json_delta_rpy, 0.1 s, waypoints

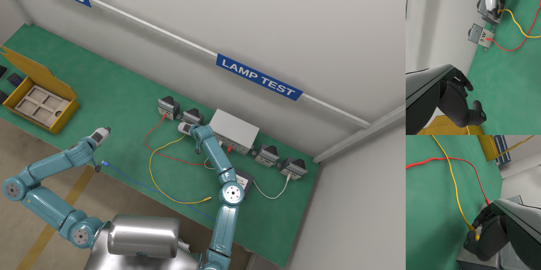R 729 48 32, 35 -5 -94, 12 99 -1, 1, tips 18 36 106, 19 58 107, 7 45 63. L 506 375 191, 12 42 -90, -96 27 0, 15, tips 17 -26 106, 17 -68 107, 6 -43 74. Base. Camera 251 -105 1289, 36 5 -93, 31 -95 6

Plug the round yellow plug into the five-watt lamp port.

{"right": {"position": {"x": 3.2, "y": -1.6, "z": 1.0}, "rotation": {"roll": 0.0, "pitch": -0.1, "yaw": 0.0}, "grip": 0.00, "thumb": {"thumb_x": 0.0, "thumb_y": 5.0, "thumb_z": -2.0}, "index": {"index_x": 0.0, "index_y": -5.0, "index_z": -2.0}, "middle": {"middle_x": 0.0, "middle_y": 0.0, "middle_z": -0.1}}, "left": {"position": {"x": 0.6, "y": -0.6, "z": -0.4}, "rotation": {"roll": -0.1, "pitch": -0.2, "yaw": -0.1}, "thumb": {"thumb_x": -0.1, "thumb_y": 0.2, "thumb_z": 0.0}, "index": {"index_x": 0.0, "index_y": -0.1, "index_z": 0.0}, "middle": {"middle_x": 0.0, "middle_y": -0.1, "middle_z": -0.9}}, "base": {"forward": 0.0, "left": -0.1, "turn_left": 0.0}}
